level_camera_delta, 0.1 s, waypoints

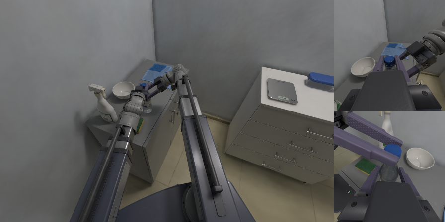R -127 591 622, -81 56 -15, -18 -1 98, 56. L -127 517 621, 4 25 97, 100 0 -4, 30. Camera 733, 0 77 64, 100 0 0

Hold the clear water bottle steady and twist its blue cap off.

R499501501500500498496 L498500500500458500470
